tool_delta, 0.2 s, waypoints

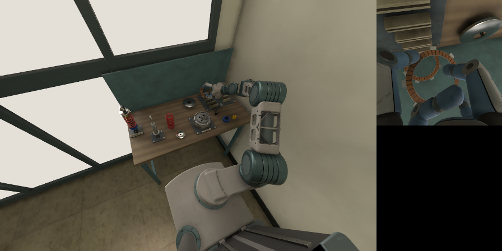R 156 624 770, -47 60 65, -70 -70 13, 94, tips 0 -58 157, 22 0 158, 0 55 159, 24 0 98. Base. Camera 750, 0 81 59, 100 0 0

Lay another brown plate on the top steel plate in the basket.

R533505476504498549485t500512499i500500500m500483498r500500501 B500500500
